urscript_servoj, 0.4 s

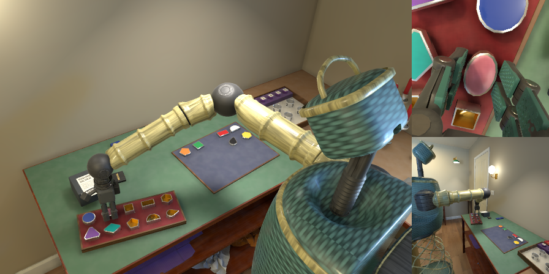R joints 95 1 67 79 100 69 6, 738 229 47, 0 0 -100, 93 -36 -1, 43. Torso joints 643. Camera -117 576 1156, 55 -53 -65, -67 -75 4
servoj([1.6659, 0.0199, 1.1715, 1.3869, 1.7525, 1.1986, 0.1112])
rq_move(157)
set_torso([0.643])

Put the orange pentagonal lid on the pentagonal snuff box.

servoj([1.7069, 0.0435, 1.1950, 1.4137, 1.7791, 1.2293, 0.0973])
